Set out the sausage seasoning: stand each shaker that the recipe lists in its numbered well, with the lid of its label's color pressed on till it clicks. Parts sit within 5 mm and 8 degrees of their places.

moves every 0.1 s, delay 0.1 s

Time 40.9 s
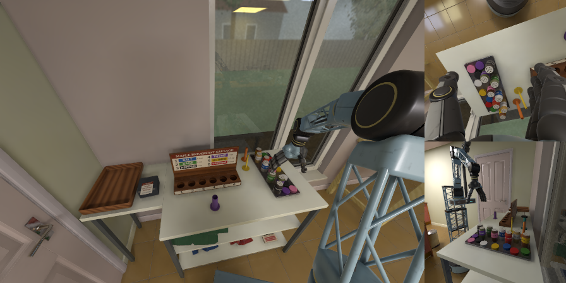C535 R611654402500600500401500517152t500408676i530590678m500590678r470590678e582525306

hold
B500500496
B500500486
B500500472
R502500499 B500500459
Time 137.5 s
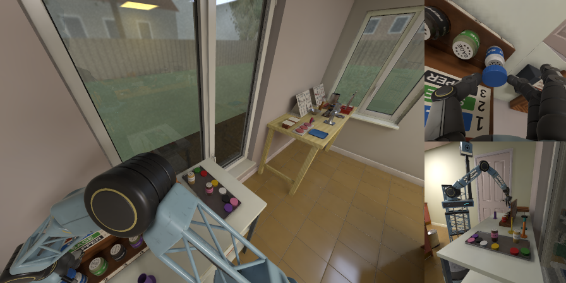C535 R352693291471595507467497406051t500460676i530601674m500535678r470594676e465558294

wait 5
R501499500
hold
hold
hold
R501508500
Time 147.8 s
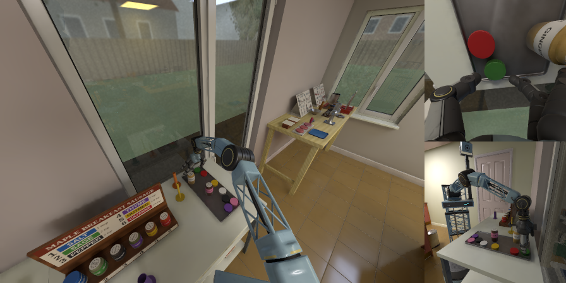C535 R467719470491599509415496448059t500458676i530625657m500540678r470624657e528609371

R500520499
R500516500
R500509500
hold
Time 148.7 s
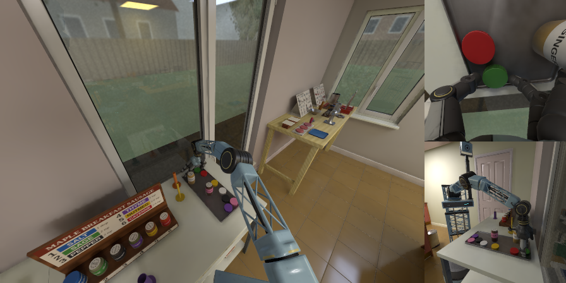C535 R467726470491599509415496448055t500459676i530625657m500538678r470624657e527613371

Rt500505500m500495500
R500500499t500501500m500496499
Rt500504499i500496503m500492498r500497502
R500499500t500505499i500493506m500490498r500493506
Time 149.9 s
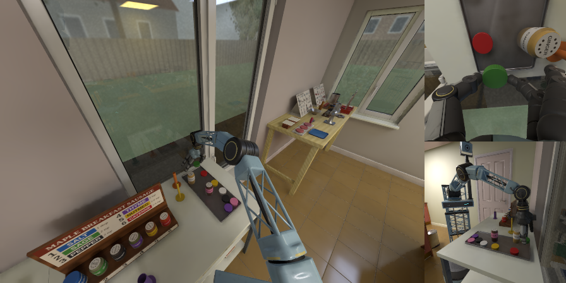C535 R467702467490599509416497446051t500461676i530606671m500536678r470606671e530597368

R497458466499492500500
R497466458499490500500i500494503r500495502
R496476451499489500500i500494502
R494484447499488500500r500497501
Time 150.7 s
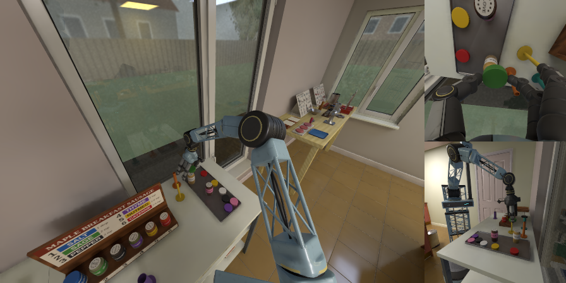C535 R462683426488599506438497421051t500461676i530594676m500536678r470595676e541558350

R486500446499489500500
R482500446499489500500
R480499447499489500500
R478500449499490500500
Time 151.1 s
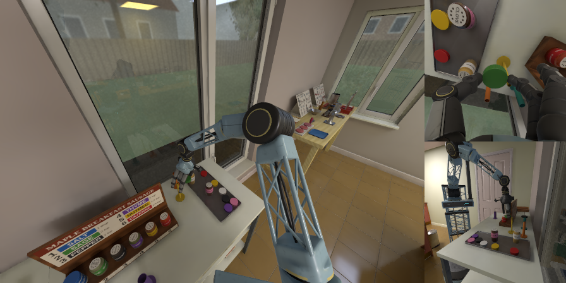C535 R455683404488599504452498413051t500461676i530594676m500536678r470594677e540550343

R477500450499491500500
R474500451499492500500
R472499451499492500500
R471500453499493500500
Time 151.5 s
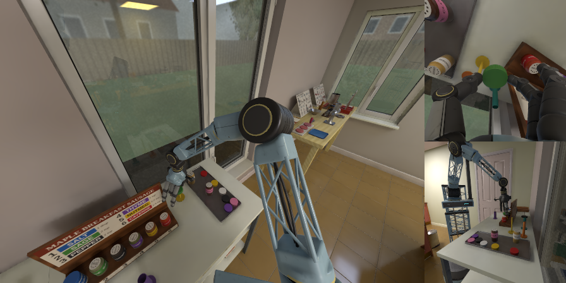C535 R445683383487599502463497407051t500461676i530594676m500536678r470594677e534546337

R470499454499493500500
R468500455499493500500
R467500455500494500500
R466500457500495500500
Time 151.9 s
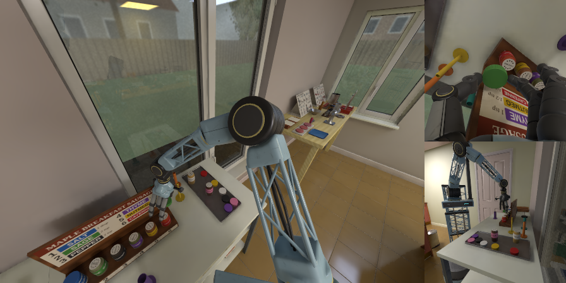C535 R431684364488599501472497404051t500461676i530594676m500536678r470594677e526544333

R464499458499495500500
R463500459499495500500
R462500460500495501500
R461500459500496501500
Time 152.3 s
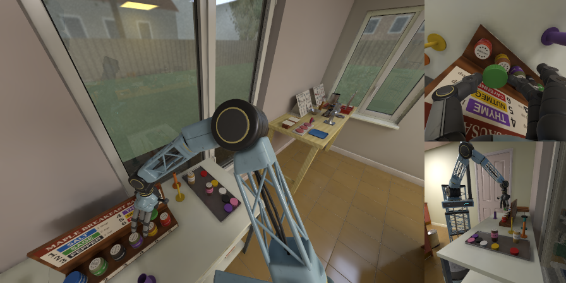C535 R418684349488599499478497403051t500461676i530594676m500536678r470594677e517544329

R461499460500497500500
R461500462500497500500
R459500463500496501500
R459500463
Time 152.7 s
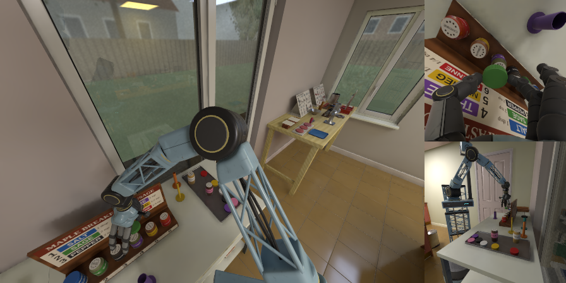C535 R401684333488599499482497402051t500461676i530594676m500536678r470594677e505546325

R459500463500497500500
R459500463500497500500
R458502463500497501500
R459505465500497501500
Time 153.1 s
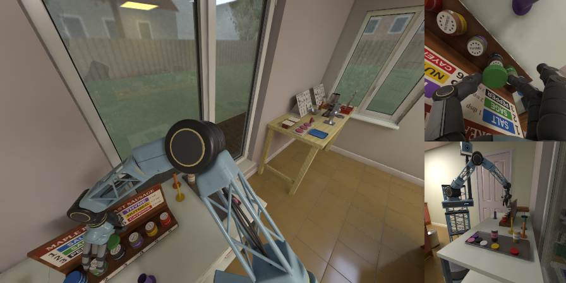C535 R382684316488599498487497401051t500461676i530594676m500536678r470594677e488553319

R462511469
R467517476500498500500
R478518486
R489516494
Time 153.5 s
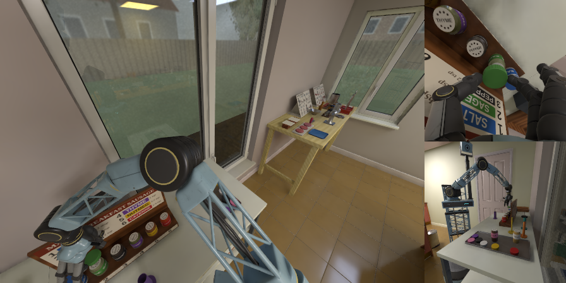C535 R368690305488599498490496401051t500461676i530594676m500536678r470594677e475562315

R498509499
hold
hold
hold
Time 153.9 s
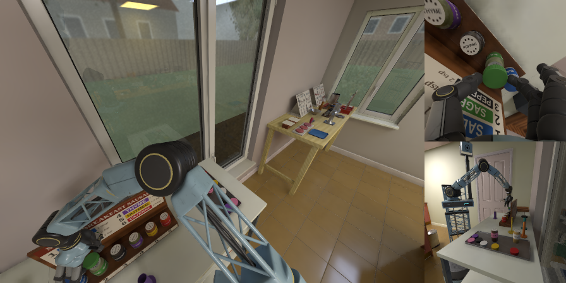C535 R367692305488599498490497401051t500461676i530594676m500536678r470594677e474563315

hold
R500508500
R500515499
R500519499
R500516500
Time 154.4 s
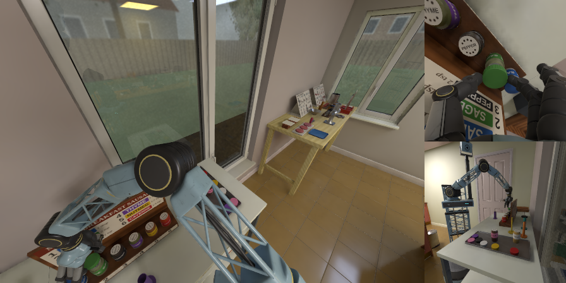C535 R367696305488599498490496401051t500461676i530594676m500536678r470594677e472566315

R501514500
R501512500
R501511500
R501509499
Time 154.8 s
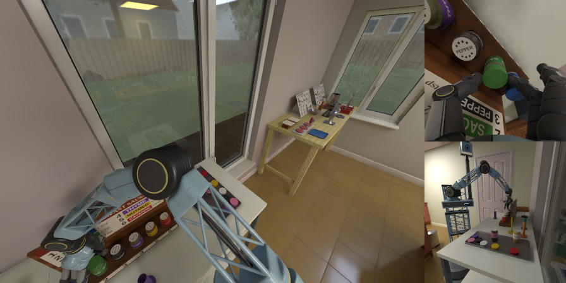C535 R367702305488599498490496401051t500461676i530594676m500536678r470594677e470568316

R501506499
hold
hold
hold
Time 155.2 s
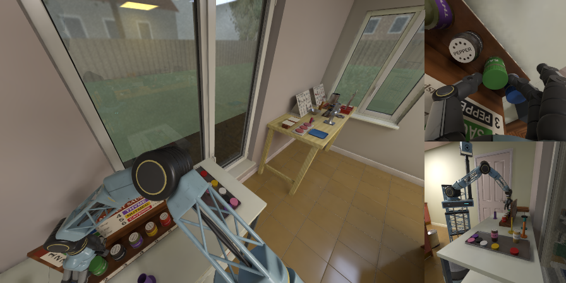C535 R367704305487599498490497401051t500462676i530594676m500535678r470594677e470569316

Rt500508498i500503499m500487497r500503499
R500505500t500516496i500506498m500476493r500506497
R500507500t500525493i500505498m500463487r500504498
R501509500t500525492i500501500m500462486r500501499
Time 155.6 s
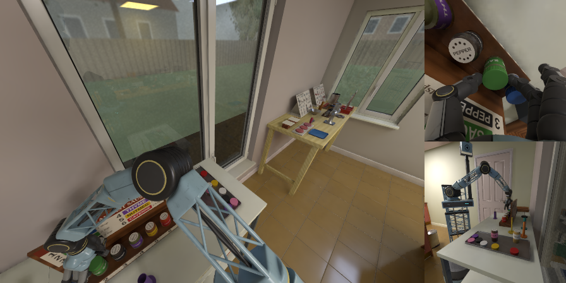C535 R367704305487599498490497401049t500463675i530599674m500535677r470599675e469569316

R501511500i500497501r500498501
R501513500i500496502r500497501
R501513500t500524493r500497501
R500514500
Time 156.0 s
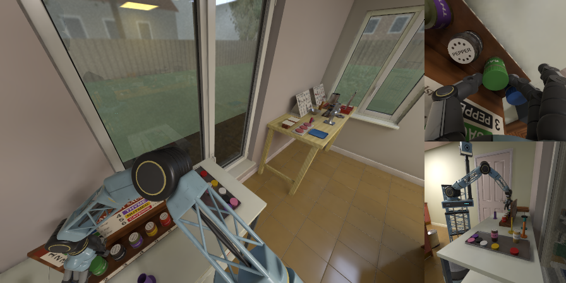C535 R366705305487599498490497401048t500464674i530596676m500535677r470595676e469570316

hold
R501512499
R501507499
R501502500
R501496500
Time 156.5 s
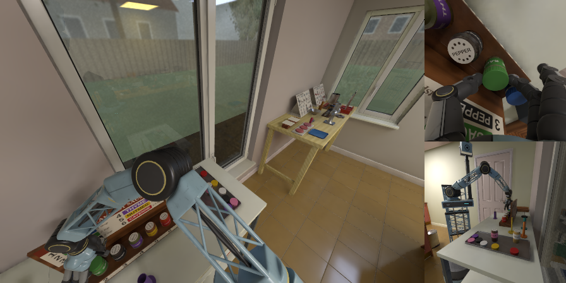C535 R367705305487599498490497401048t500464675i530596676m500535677r470595676e469569316

R501492500
R500492499
R500495499
hold
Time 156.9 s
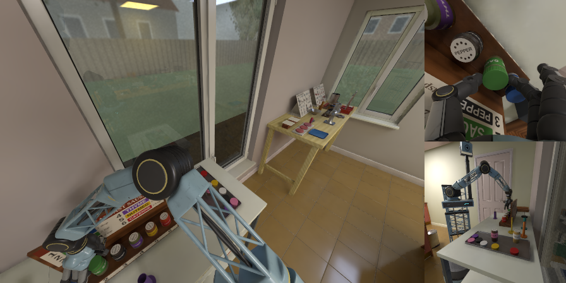C535 R367702305488599498490496401048t500463675i530596676m500535677r470595676e470568316

hold
hold
hold
hold
R501504500t500520495i500499500m500469490
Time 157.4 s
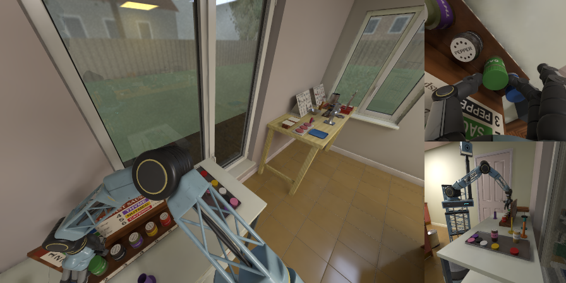C535 R367702305488599498490497401048t500463675i530596676m500535677r470595676e470568316

R501507500t500508499m500488498
R500506500t500499500i500501500m500500501
R500502500i500501500m500501500
hold
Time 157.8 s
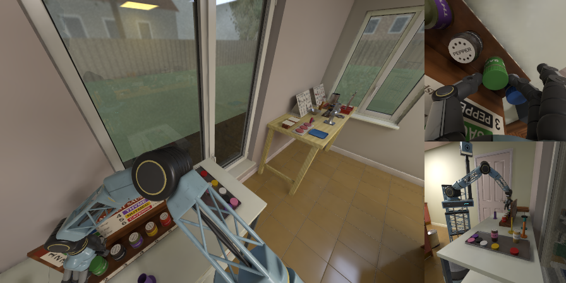C535 R367704305488599498490497401052t500461675i530596676m500537678r470595676e470569316

Rt500499500m500500499
Rt500498500m500502500
R501498499t500497500m500502500
R502489499
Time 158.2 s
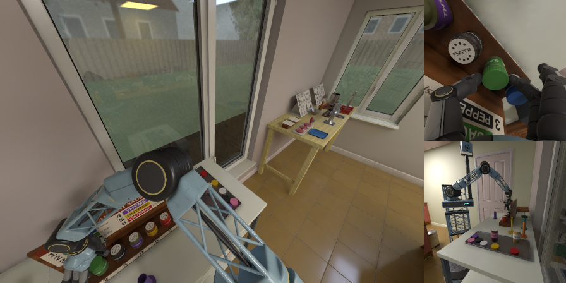C535 R367704305488599498490497401055t500460675i530596676m500538677r470595676e470569316

R507481500t500499500
R521477505501501501500
R535480512500503501500i500509495r500510495
R545488520500504500500t500499500i500517490m500501500r500517491
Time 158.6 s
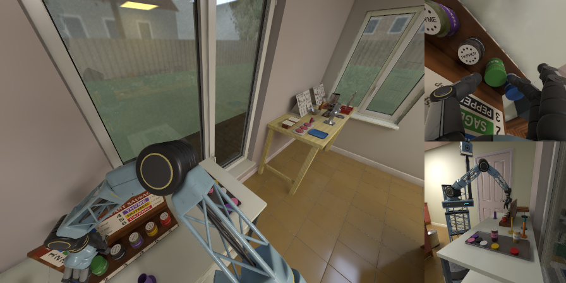C535 R375696307487599499488497401057t500459675i530597675m500539677r470597675e478560316

R548496525500504500500i500517490r500517490
R549500527500503500500t500499501i500516489m500501501r500516489
R550500527500503501500i500513490r500513490
R550499528500504501500i500510492r500510493
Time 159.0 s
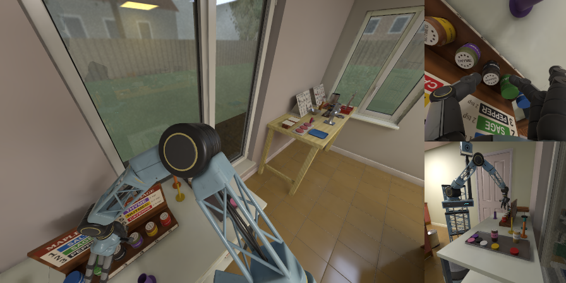C535 R395696317485599500483497401059t500458676i530618663m500540678r470617663e492550320

R549499528500504500500i500507495r500506495
R547500529499504500500r500503497
R547501529499504500500i500501499
R548500530500504500500r500505496
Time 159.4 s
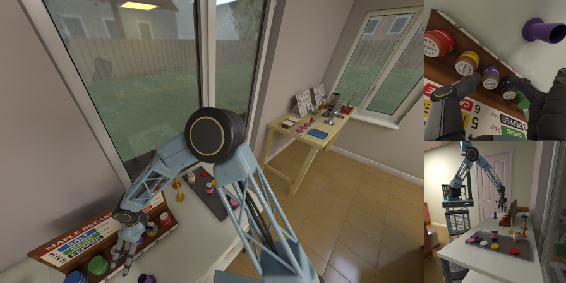C535 R415696329484599500477496403059t500458676i530624658m500540678r470620661e506544323

R548499529500504500500i500502498r500505496
R547499529500504501500
R547500530500504500500r500503497
R547500531501504500500
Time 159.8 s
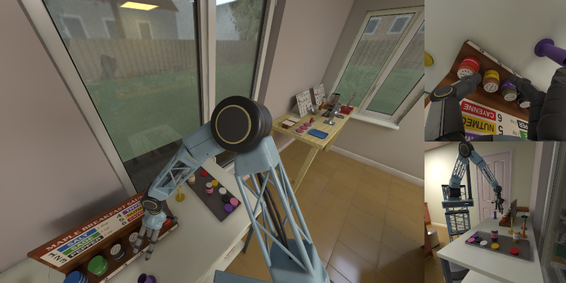C535 R435695342483599501472496404059t500458676i530623659m500540678r470624658e521540326

R547500530501504500500
R547501530500504501500
R547500531500504501500
R546500532500504501500
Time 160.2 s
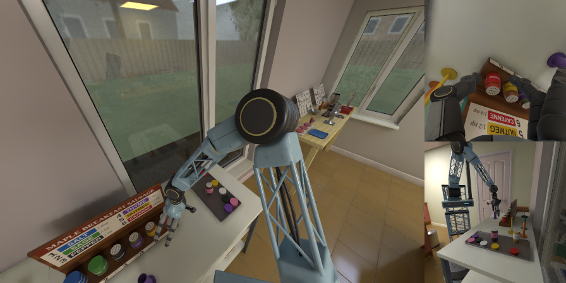C535 R452696353482598503467497406059t500458676i530623659m500540678r470625657e531538328

R546500531500504500500
R546500531500504500500
R546500531501505500500
R546500531501505501500
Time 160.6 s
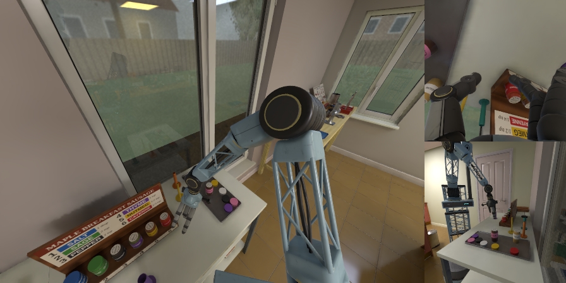C535 R473696368481598504461497408059t500458676i530623659m500540678r470625657e550538331

R546500531501504501500
R547500532500504501500
R546501531500504500500
R546503530501504500500
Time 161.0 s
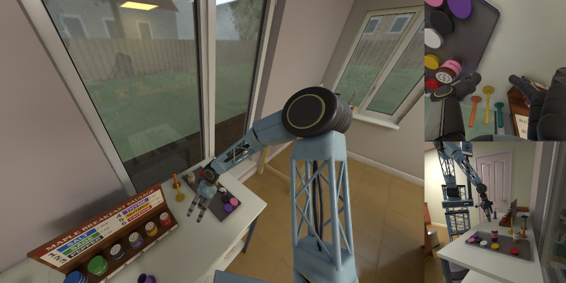C535 R490695379480598506456496410059t500458676i530623659m500540678r470625657e562539332

R545506530501504501500
R545510531501504501500
R544515530500504500500
R541523527500504500500
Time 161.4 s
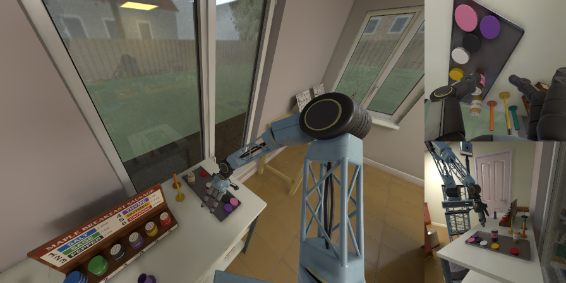C535 R511700393479598507451496413059t500458676i530623659m500540678r470625657e580545335

R535530524501503500500
R527537518501502500500
R517537511501502500500
R507530505
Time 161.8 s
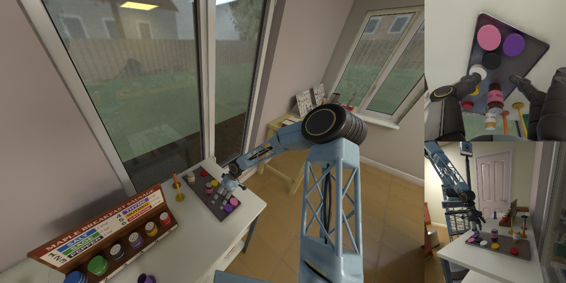C535 R523712401479597508448496415059t500458676i530623659m500540678r470625657e586553341

R502519501
R501508499
hold
R500499500
